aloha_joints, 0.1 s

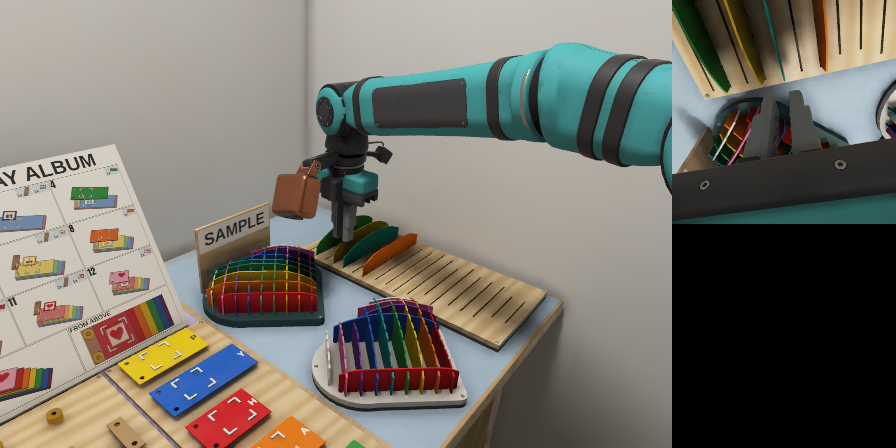R joints -32 15 88 0 77 -105, 696 399 76, 0 -1 -100, -68 -73 0, 12. Base. Camera -108 450 482, 90 -4 -44, -3 -100 3
[-0.563, 0.270, 1.534, -0.007, 1.335, -1.831, 0.11, 0.000, 0.000, 0.000]

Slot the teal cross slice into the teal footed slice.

[-0.563, 0.271, 1.538, -0.008, 1.330, -1.832, 0.11, 0.000, 0.000, 0.000]
